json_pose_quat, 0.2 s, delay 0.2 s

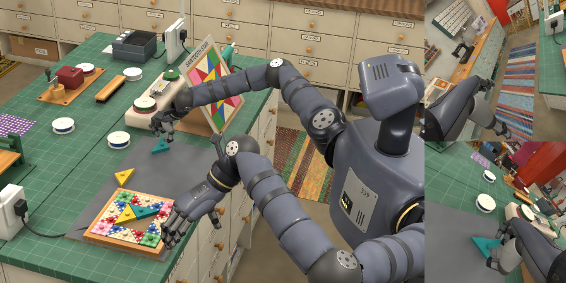R 387 -762 905, 1 0 -100, 44 -90 1, 12, tips 18 28 106, 18 66 108, 7 44 74, -10 40 66, -21 39 60. L 536 -7 1171, 0 0 -100, -100 0 0, 96, tips 15 12 123, 21 -106 124, 4 -106 125, -13 -107 122, -28 -104 102. Camera 851 926 2064, -30 -78 -56, -94 35 1
{"right": {"position": [0.387, -0.762, 0.905], "rotation": [0.003, 0.974, 0.228, 0.003], "gripper": 0.012, "thumb": [0.018, 0.028, 0.106], "index": [0.018, 0.066, 0.108], "middle": [0.007, 0.044, 0.074], "ring": [-0.010, 0.040, 0.066], "little": [-0.021, 0.039, 0.060]}, "left": {"position": [0.536, -0.007, 1.171], "rotation": [0.000, 0.707, -0.707, 0.000], "gripper": 0.096, "thumb": [0.015, 0.012, 0.123], "index": [0.021, -0.106, 0.124], "middle": [0.004, -0.106, 0.125], "ring": [-0.013, -0.107, 0.122], "little": [-0.028, -0.104, 0.102]}}

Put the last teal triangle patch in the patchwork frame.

{"right": {"position": [0.387, -0.761, 0.881], "rotation": [0.003, 0.974, 0.228, -0.001], "gripper": 0.007, "thumb": [0.018, 0.032, 0.106], "index": [0.018, 0.062, 0.108], "little": [-0.021, 0.039, 0.059]}}
